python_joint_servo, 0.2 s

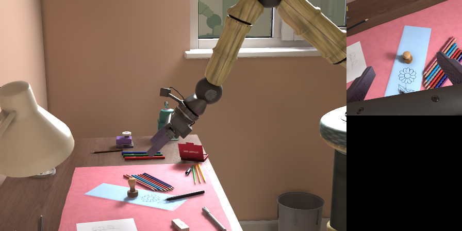R joints 41 44 -9 114 -4 -22 10, 456 -455 155, 43 -55 -71, -79 -62 0, 110. Torso joints 671. Camera 1531 532 593, -74 -63 -23, -65 76 -1
arm.servo_j([0.724, 0.760, -0.153, 1.998, -0.061, -0.388, 0.183])
arm.gripper.move(0.110)
torso.move(0.671)

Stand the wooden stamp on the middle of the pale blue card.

pass
